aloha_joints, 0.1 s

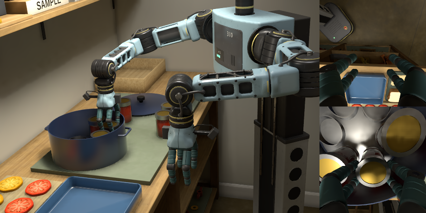R joints 71 41 -81 89 -104 86 -10, 513 -192 122, 0 -1 -100, -55 -84 1, 53, tips 19 -34 130, 19 36 131, -19 35 131, -19 -34 131. L joints 103 75 -106 102 92 -86 -99, 453 386 209, 0 0 -100, 58 81 0, 64, tips 19 40 131, 19 -40 131, -19 -40 131, -19 40 131. Torso joints 800. Base. Camera 812 1292 777, -30 -88 -37, -94 34 -6
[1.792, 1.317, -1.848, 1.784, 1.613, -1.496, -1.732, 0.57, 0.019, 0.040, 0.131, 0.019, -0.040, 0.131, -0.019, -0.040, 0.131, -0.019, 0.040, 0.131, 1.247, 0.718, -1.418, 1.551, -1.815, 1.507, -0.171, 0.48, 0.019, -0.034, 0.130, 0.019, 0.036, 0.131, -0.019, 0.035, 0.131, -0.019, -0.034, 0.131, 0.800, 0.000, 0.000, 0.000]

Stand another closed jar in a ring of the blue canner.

[1.792, 1.317, -1.848, 1.783, 1.613, -1.496, -1.732, 0.59, 0.019, 0.042, 0.131, 0.019, -0.042, 0.131, -0.019, -0.042, 0.131, -0.019, 0.042, 0.131, 1.244, 0.716, -1.420, 1.548, -1.818, 1.503, -0.171, 0.34, 0.019, -0.021, 0.127, 0.020, 0.014, 0.126, -0.018, 0.013, 0.126, -0.018, -0.013, 0.126, 0.800, 0.000, 0.000, 0.000]
